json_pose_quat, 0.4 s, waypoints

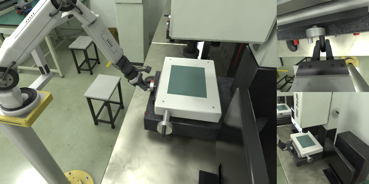R 526 314 162, 59 11 -80, 0 -99 -13, 14. Camera 671 -380 755, -19 73 -66, 98 22 -4
{"arm": {"position": [0.526, 0.314, 0.162], "rotation": [0.064, -0.949, 0.021, -0.309], "gripper": 0.014}}

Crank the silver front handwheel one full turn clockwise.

{"arm": {"position": [0.528, 0.320, 0.131], "rotation": [0.067, -0.949, 0.020, -0.308], "gripper": 0.011}}
